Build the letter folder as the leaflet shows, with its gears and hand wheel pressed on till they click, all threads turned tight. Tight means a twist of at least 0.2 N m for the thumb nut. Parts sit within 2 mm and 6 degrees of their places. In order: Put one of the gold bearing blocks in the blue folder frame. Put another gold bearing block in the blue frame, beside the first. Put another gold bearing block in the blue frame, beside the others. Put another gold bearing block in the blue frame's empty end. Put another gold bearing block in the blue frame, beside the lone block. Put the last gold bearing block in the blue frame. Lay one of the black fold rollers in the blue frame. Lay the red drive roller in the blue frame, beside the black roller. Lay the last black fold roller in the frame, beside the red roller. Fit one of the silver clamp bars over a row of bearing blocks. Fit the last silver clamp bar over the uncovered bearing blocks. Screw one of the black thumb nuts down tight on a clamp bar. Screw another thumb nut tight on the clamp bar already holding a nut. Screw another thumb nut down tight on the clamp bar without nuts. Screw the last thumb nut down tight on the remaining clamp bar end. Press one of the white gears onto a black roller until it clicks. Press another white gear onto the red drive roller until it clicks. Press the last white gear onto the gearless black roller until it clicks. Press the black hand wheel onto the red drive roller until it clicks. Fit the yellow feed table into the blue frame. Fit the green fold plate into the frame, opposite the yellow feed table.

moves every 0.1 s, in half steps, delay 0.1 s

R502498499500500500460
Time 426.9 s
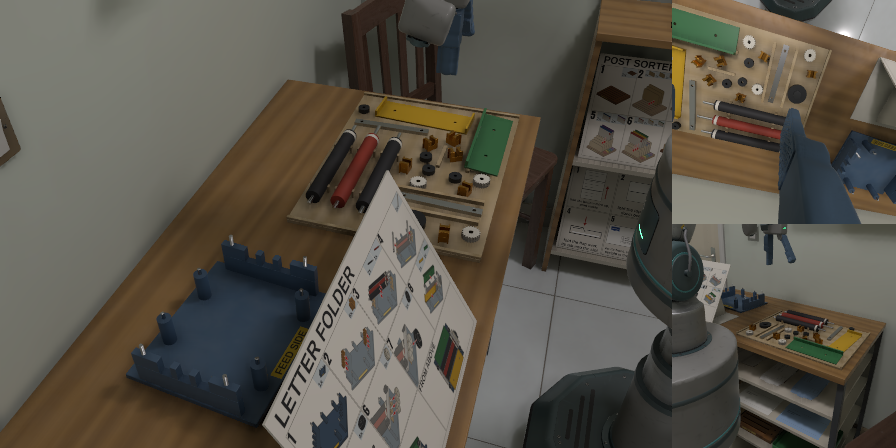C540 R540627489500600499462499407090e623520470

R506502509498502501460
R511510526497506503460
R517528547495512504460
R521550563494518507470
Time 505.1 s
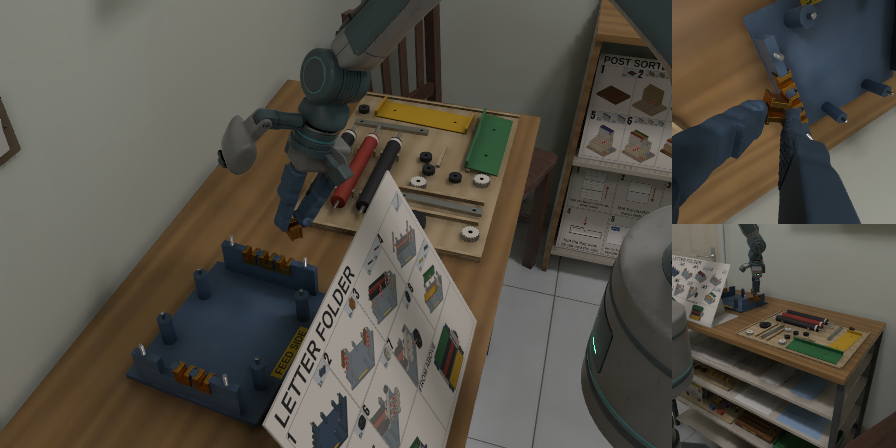C540 R468671446465592483419461456018e554545430

R422484387499468508500
R421484388498468508500
R420486389498468508500
R420486391499468509500
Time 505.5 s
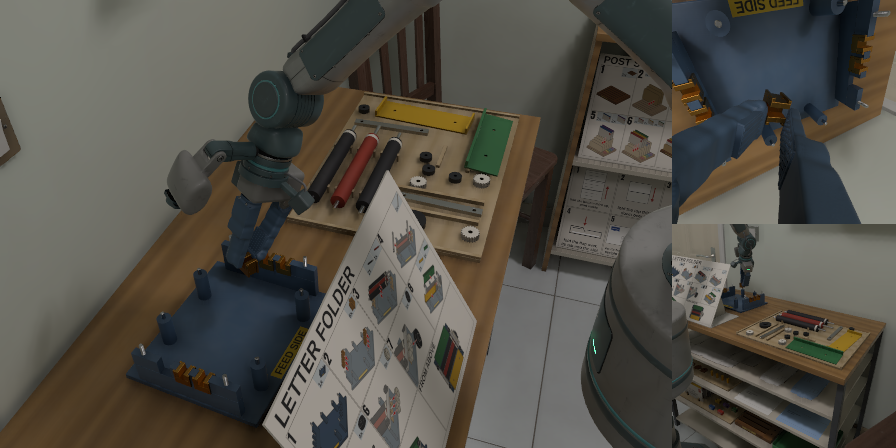C540 R454669426465591476431458441018e549548423

R421486390498468510500
R423488391497466510500
R431500402498466511500
R444518420497466511500
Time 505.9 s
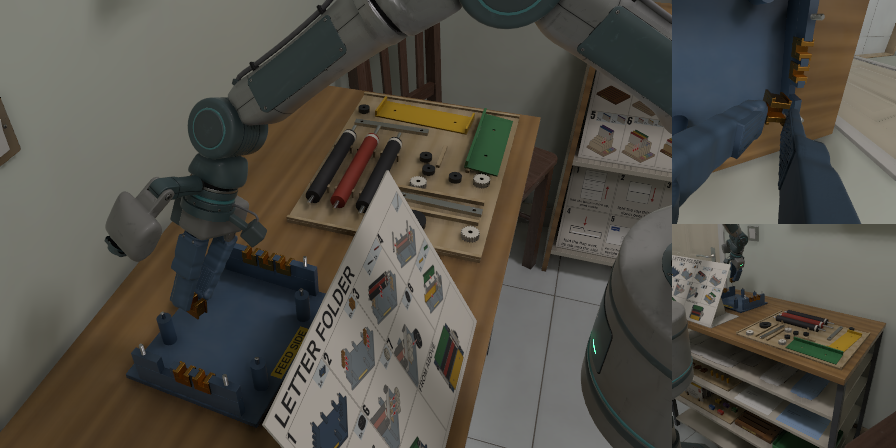C540 R437667401467588467451454426018e538559412

R462532446497470511500
R480540472498476510500
R493532490499484508500
R500516500
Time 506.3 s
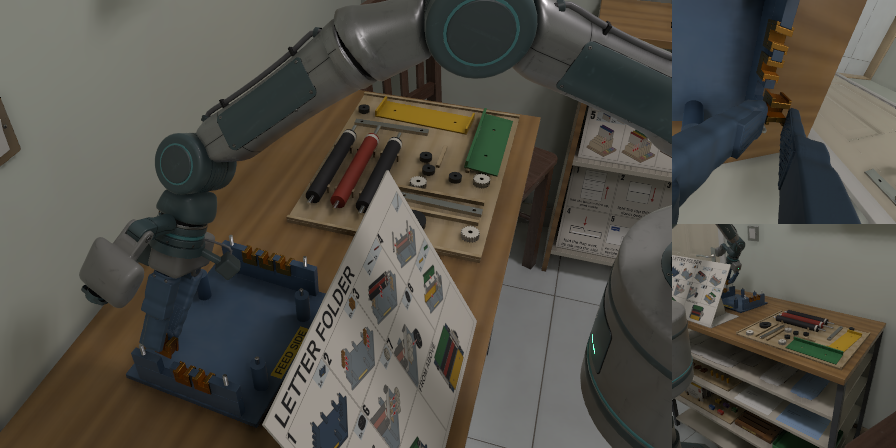C540 R431675393468586460468451419018e533569410

hold
hold
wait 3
R505496504
hold
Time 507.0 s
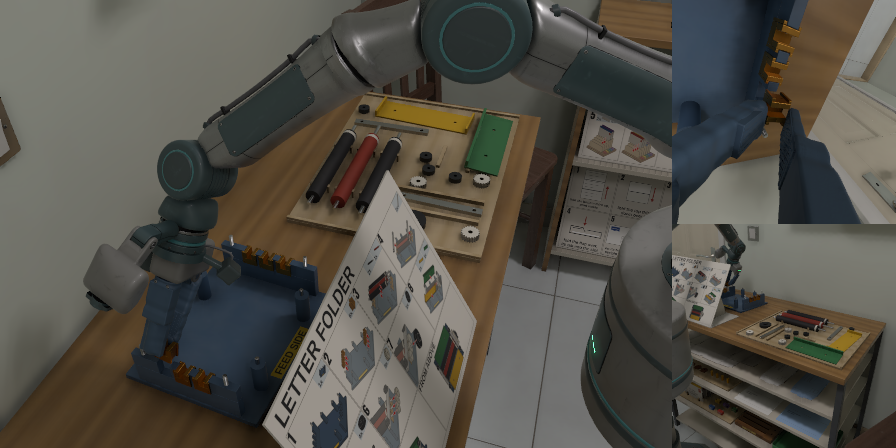C540 R431675393468586460469450419018e533569410

hold
hold
R498500501500498500500
R496504500
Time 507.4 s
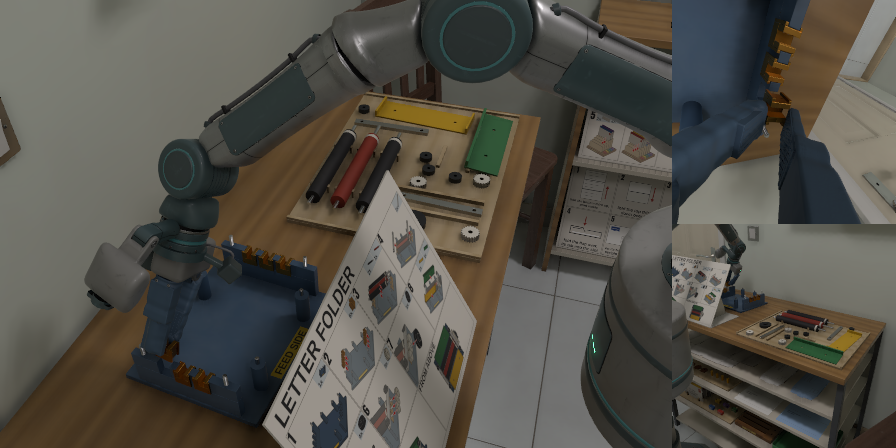C540 R431676393468586460469450419018e533570411

R496504500
R500502500
R503500501
R503504501
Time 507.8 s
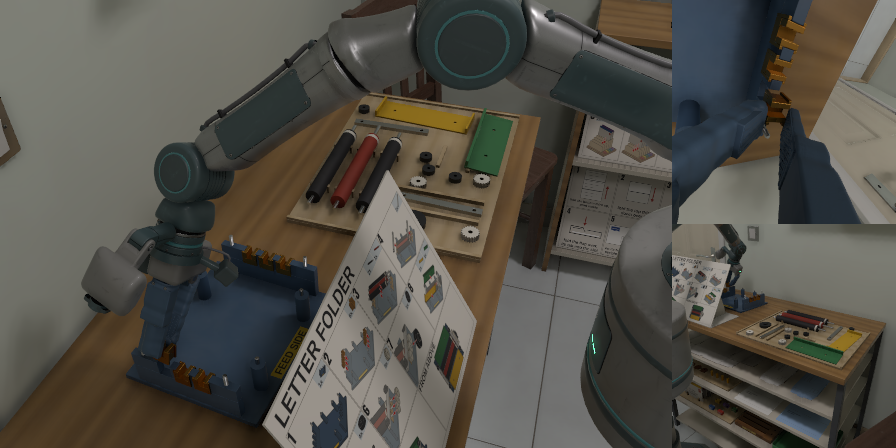C540 R430677393468586460469451419018e532571411

R503504501
R504504500
R505500497
R505500492
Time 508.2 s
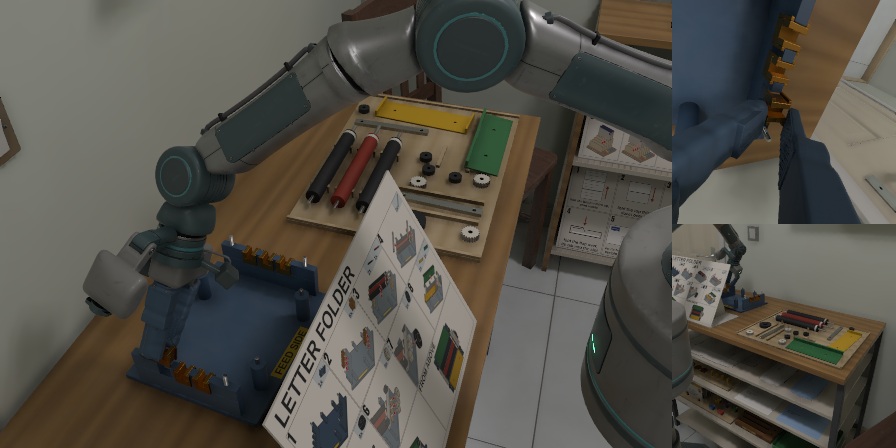C540 R430678393468586460469450419018e531572411

R505500492502498499500
R503502493501498494500
R501504494503500489500
R500506496505500481500
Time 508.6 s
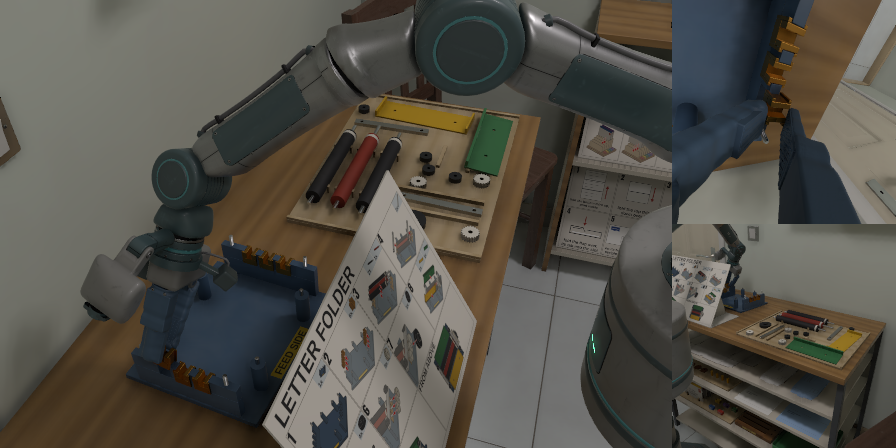C540 R430678392470587461469452418018e531572410

R499510498507500477500
R497516499507500477500
R498516501
R500514500501502497500
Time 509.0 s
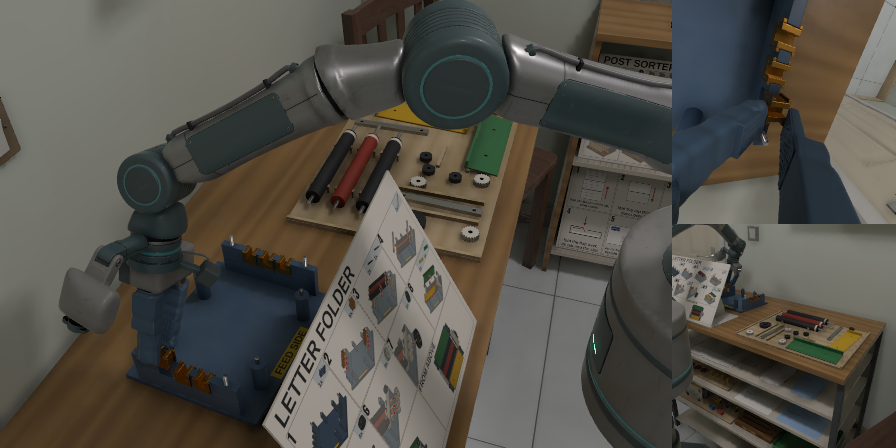C540 R430679392485593466462463415018e527583408

hold
hold
hold
R502480499
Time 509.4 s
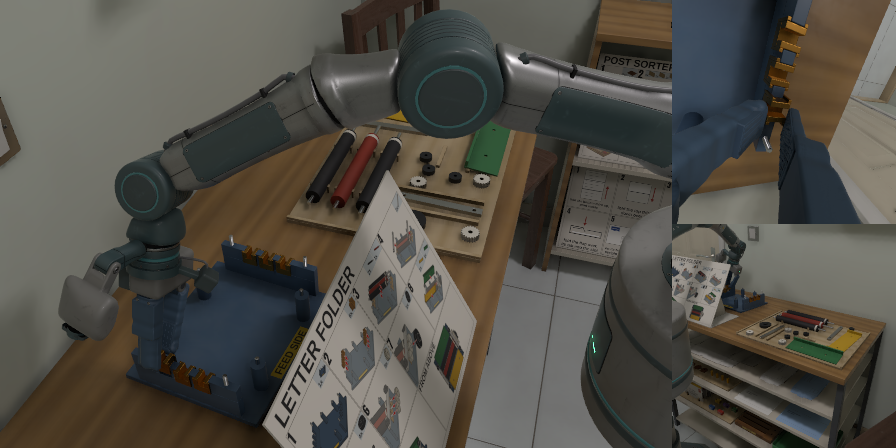C540 R429682392485593466461463416018e527584408

R502468499499498503500
R504464502495498512500
R505472504491500521500
R507478508490500526500
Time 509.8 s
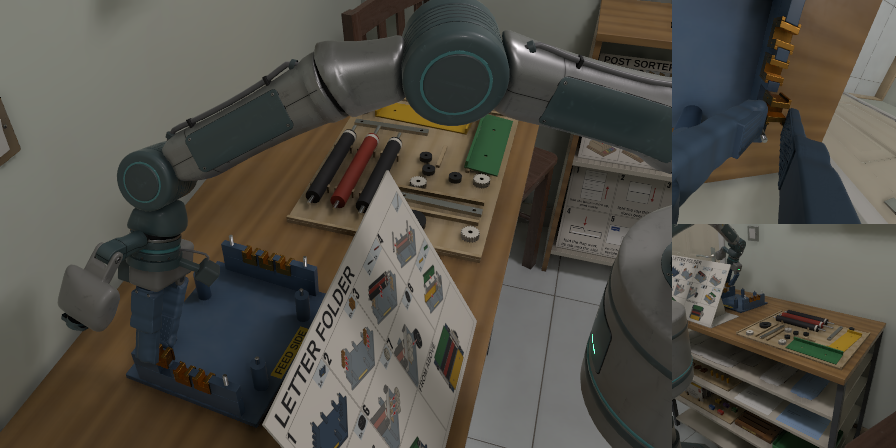C540 R429677392478590463465458417018e529576409

R508486509491500524500
R507492508495500515500
hold
hold
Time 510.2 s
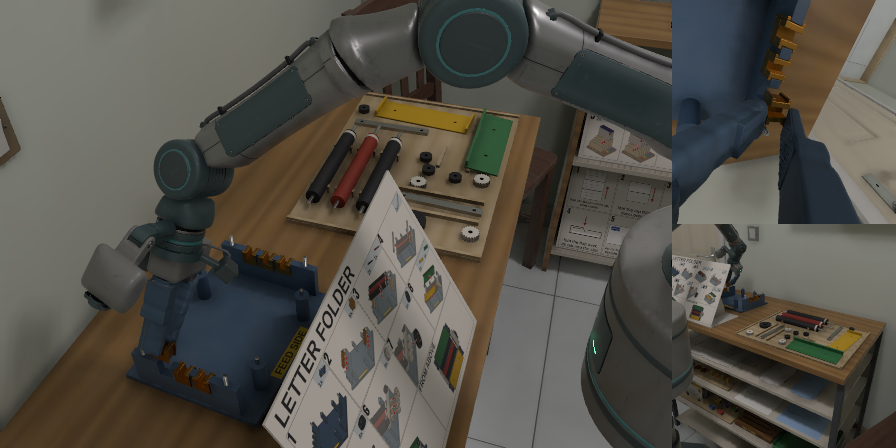C540 R430676393468586460470450418018e532571411

R502494499
hold
hold
hold
hold
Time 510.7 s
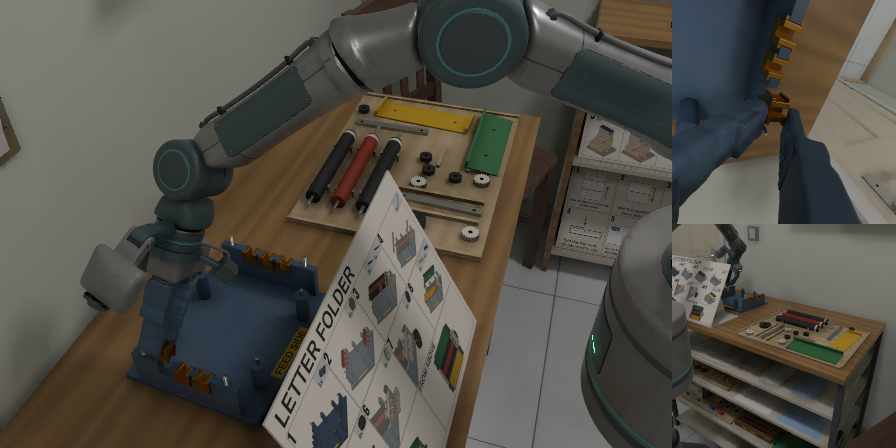C540 R430676393468586460470451418018e532571411

hold
R503500501496500498500
R504504502494498494500
R504508502
R503508501
R503504498
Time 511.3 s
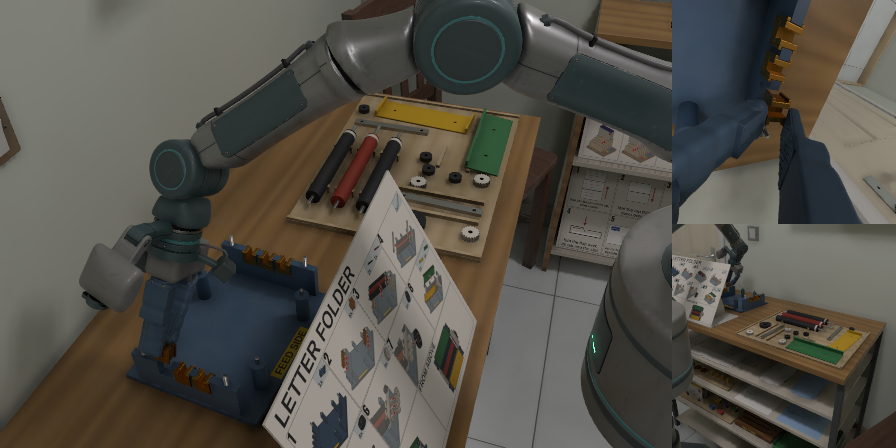C540 R430677393471586457469449419018e531573412

R503502498
R505500497
R506498494
R505500492501500497500
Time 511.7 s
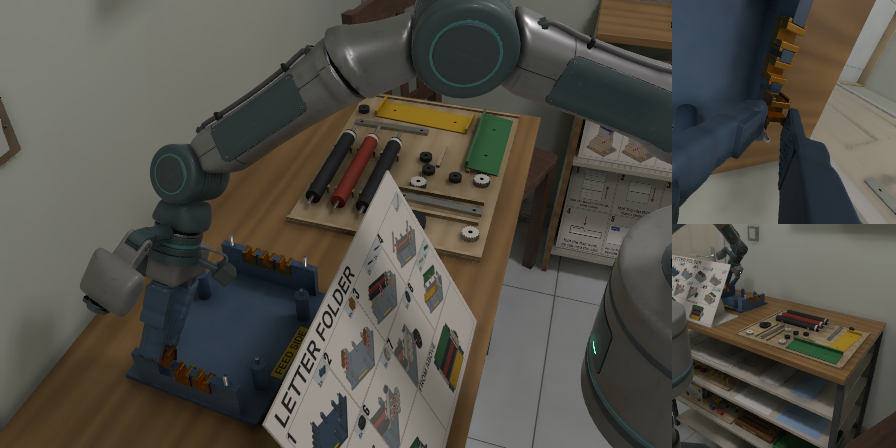C540 R430678393471586457469449419018e531574411

R503502493501500495500
R501504495504500488500
R500506496506500483500
R498512497507500477500
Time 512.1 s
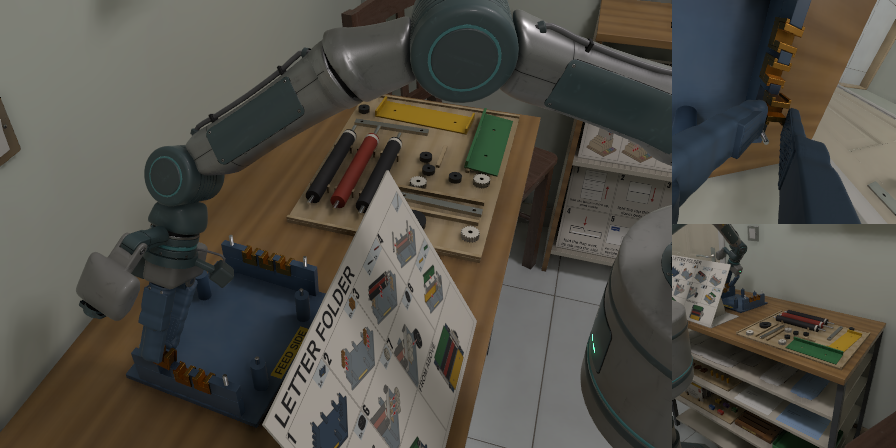C540 R430678392476588460467454418018e529578410

R497514499506502478500
R498514501504502486500
R500514500
hold
